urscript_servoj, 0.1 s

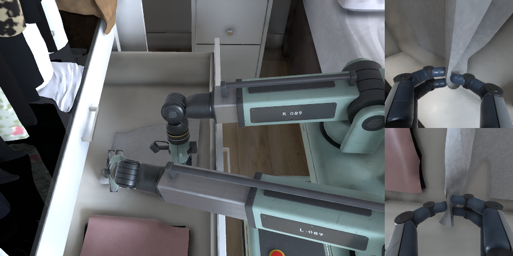R joints 2 81 38 17 -87 89, 480 -112 425, -9 29 -95, -6 -96 -29, 3, tips 0 -10 129, 12 9 130, -12 10 130. L joints -19 77 185 30 -47 -80, 699 -154 407, 38 -52 -76, 2 83 -56, 4, tips 0 11 129, 12 -10 130, -12 -10 131. Torso joints 219. Camera 437 457 1383, 2 -62 -78, -100 -2 -1
servoj([0.0307, 1.4162, 0.038, 0.2953, -1.5226, 1.5599]) # right
rq_move(249) # right
set_thumb([0.000, -0.010, 0.129]) # right
set_index([0.012, 0.009, 0.130]) # right
set_middle([-0.012, 0.010, 0.130]) # right
servoj([-0.3385, 1.3461, 0.185, 0.5316, -0.8129, -1.3930]) # left
rq_move(247) # left
set_thumb([0.000, 0.011, 0.129]) # left
set_index([0.012, -0.010, 0.130]) # left
set_middle([-0.012, -0.010, 0.131]) # left
set_torso([0.219])

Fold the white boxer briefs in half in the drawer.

servoj([0.1798, 1.4149, 0.045, 0.2986, -1.5795, 1.4103]) # right
rq_move(255) # right
set_thumb([0.000, -0.006, 0.126]) # right
set_index([0.012, 0.006, 0.129]) # right
set_middle([-0.012, 0.006, 0.128]) # right
servoj([-0.4183, 1.3445, 0.189, 0.4037, -0.7267, -1.2661]) # left
rq_move(254) # left
set_thumb([0.000, 0.010, 0.128]) # left
set_middle([-0.012, -0.008, 0.129]) # left
